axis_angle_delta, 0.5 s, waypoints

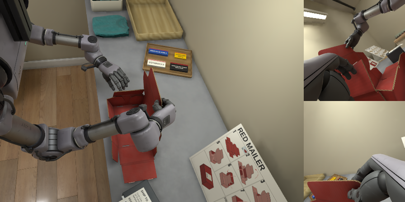R 505 -33 276, -4 86 -50, 99 8 7, 0, tips 14 41 124, 21 53 125, 5 51 125, -11 49 122, -28 47 109. L 361 179 114, 40 -57 -71, -40 59 -70, 74, tips 15 -4 125, 25 -94 125, 5 -91 125, -15 -91 122, -37 -89 109. Base. Camera 295 -524 986, 21 56 -80, 98 -18 12

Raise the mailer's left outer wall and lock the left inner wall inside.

right position: -0.3 0.0 -0.7; rotation: -0.27 0.96 -0.10 0.8; thumb: 0.1 3.4 -1.8; index: -0.2 -2.4 -1.3; middle: 0.0 -1.4 -0.8; ring: 0.0 -0.5 -0.2; little: 0.0 -0.1 0.0
left position: -1.1 -1.2 -0.4; rotation: -0.01 0.00 1.00 12.4; gripper: 9.1; thumb: 0.0 0.7 0.0; index: 0.1 -1.1 -0.1; middle: 0.0 -0.7 0.0; ring: -0.1 -0.7 0.0; little: -0.2 -0.8 -0.3
base: 0.0 0.0 0.0
